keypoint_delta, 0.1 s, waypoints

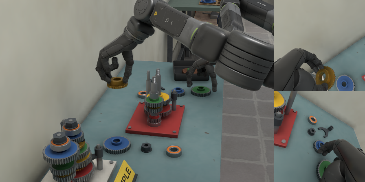R 232 554 1246, 1 100 0, -84 1 55, 84, tips 15 -3 125, 23 96 126, 7 97 125, -10 40 66, -21 39 60. L -65 388 938, 0 100 0, 97 0 -23, 30, tips 15 -24 124, 24 -69 126, 6 -68 125, -10 -43 56, -22 -42 51. Base. Camera 1435, -1 42 91, 100 2 0

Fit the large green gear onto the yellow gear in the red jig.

R506505551503501495497501503t500500500i500501500m500500500r500500500l500500500 L499500500487499503515500496t502477494i498512496m500511496r500500500l501501501 B500500500
